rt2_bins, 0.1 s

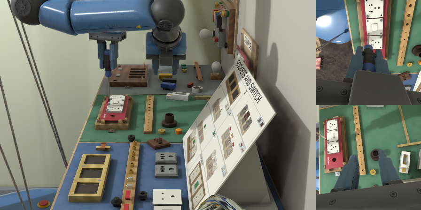R 510 -175 180, 0 67 -75, 100 0 -1, 37. L 350 -38 153, -1 0 -100, 97 -25 -1, 22. Base. Camera 487 -1382 510, 0 94 -34, 100 0 1

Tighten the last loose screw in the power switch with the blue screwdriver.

0 128 128 128 128 128 128 155 128 128 128 128 126 174 254 128 128 128
